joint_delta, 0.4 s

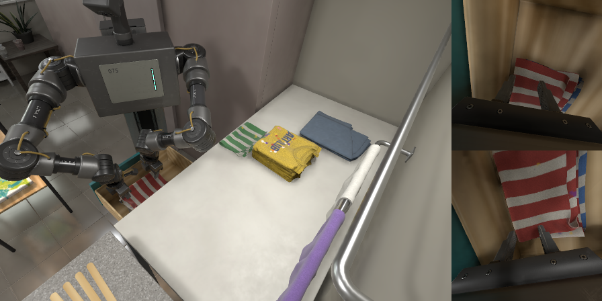R joints 81 20 -124 114 -56 -8 -120, 326 -155 699, -25 4 -97, 84 50 -20, 46. L joints 73 -6 -118 112 -61 -19 146, 244 -18 699, -17 -10 -98, 84 50 -20, 46. Torso joints 689. Base. Camera 1065 51 1649, -65 25 -72, 32 95 4

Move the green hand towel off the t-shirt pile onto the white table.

R507491502494485532510500 L501517512506512518482500 B500500500
